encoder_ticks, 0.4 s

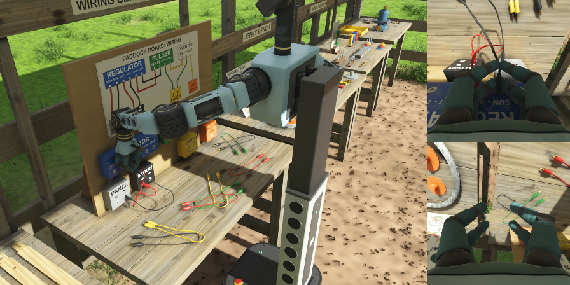R joints -41 51 37 133 62 -98 -84, 292 -401 240, 7 2 -100, -17 99 0, 36, tips 19 -26 131, 19 26 131, -19 26 131, -19 -26 131. L joints 70 71 -86 87 84 -74 -73, 466 428 205, 1 0 -100, 0 100 0, 0, tips 18 7 128, 19 -6 128, -19 -11 130, -19 12 130. Torso joints 857. Base. Camera -491 1227 992, 49 -72 -49, -83 -56 -2
1586,2629,2466,3567,2748,936,1087,36,19,-26,131,19,26,131,-19,26,131,-19,-26,131,2843,2856,1067,3040,3003,1204,1213,0,18,7,128,19,-6,128,-19,-11,130,-19,12,130,857,0,0,2048

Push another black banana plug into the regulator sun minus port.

1637,2693,2343,3551,2735,987,1101,36,19,-26,131,19,26,131,-19,26,131,-19,-26,131,2840,2878,1070,3070,3000,1206,1222,0,19,4,125,19,2,122,-19,2,121,-19,-2,122,857,0,0,2047
